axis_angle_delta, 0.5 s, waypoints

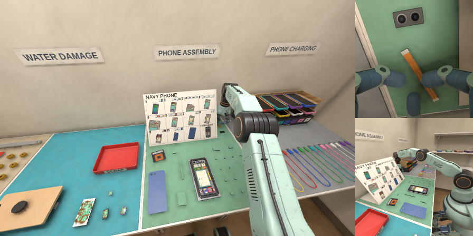R 628 -195 21, 0 1 -100, 65 76 1, 23, tips 0 -19 133, 16 10 132, -17 10 133. Base. Camera 64 196 576, 76 -12 -64, -16 -99 0

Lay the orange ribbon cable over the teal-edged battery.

position: 0.1 0.4 -0.6; rotation: -0.65 0.76 -0.03 0.6; gripper: 2.3; thumb: 0.0 -0.1 0.0; index: 0.1 0.0 0.0; middle: 0.0 0.0 0.0
